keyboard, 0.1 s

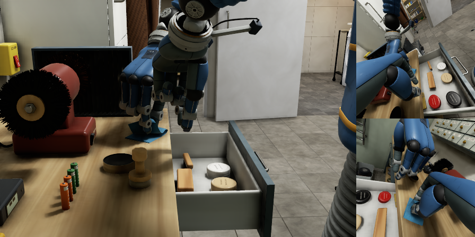R -77 323 1016, -5 99 -9, -50 -10 -86, 0, tips 26 58 198, 30 92 200, 11 71 115, -19 64 104. L 14 272 903, -3 100 1, 31 2 -95, 3, tips 26 -54 198, 29 -96 200, 11 -70 120, -19 -64 107. Camera 1241, 0 29 96, 100 0 0

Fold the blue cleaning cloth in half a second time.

R> a1 r1 s1 z9 thumb 0 -7 0 index -1 8 0 middle 0 0 -2 L> d2 e3 j1
